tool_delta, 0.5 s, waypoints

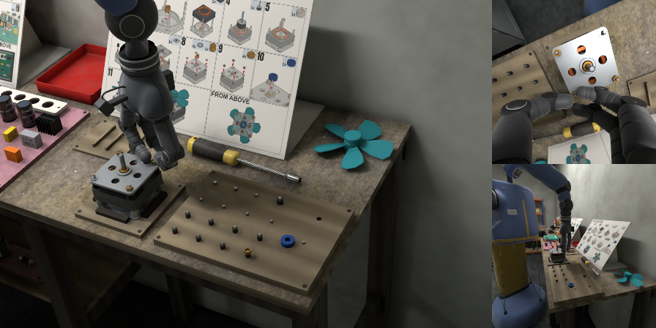R -200 704 924, -1 100 -1, -60 0 80, 0, tips 0 -12 158, 15 13 161, -15 7 158. Camera 766, -5 62 79, 100 7 0

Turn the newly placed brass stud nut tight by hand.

R504495500500500613499t500506497i500492496m500497499
